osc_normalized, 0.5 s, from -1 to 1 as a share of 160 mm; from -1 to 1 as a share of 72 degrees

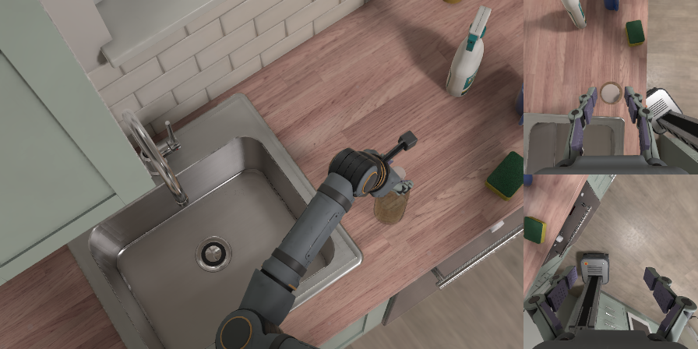R 640 -215 1207, 0 0 -100, 0 -100 0, 106. L 506 345 1156, 41 -28 -87, -56 -83 0, 48. Camera -28 311 2549, 31 19 -93, 32 -94 -8

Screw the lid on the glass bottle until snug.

[0.002, -0.001, -0.002, 0.000, 0.000, 0.000, -1.00, 0.002, -0.019, -0.002, 0.001, 0.001, 0.633, 0.09]
